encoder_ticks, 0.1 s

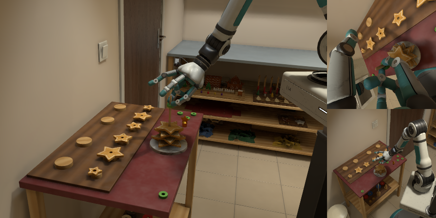R joints 42 24 132 -86 -33 -106, 502 -209 182, 64 16 -75, -74 42 -53, 70, tips 0 -93 146, 14 -4 147, -12 -17 93, -8 13 148, -86 -28 147. Torso joints 793. Base. Camera 684 790 566, -14 -91 -38, -99 14 4
2523,2320,3555,1066,1670,837,70,0,-93,146,14,-4,147,-12,-17,93,-8,13,148,-86,-28,147,793,0,0,2048

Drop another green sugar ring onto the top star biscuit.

2522,2380,3545,1143,1665,746,55,0,-93,146,8,0,144,-12,-17,93,-3,8,144,-85,-28,147,793,0,0,2048
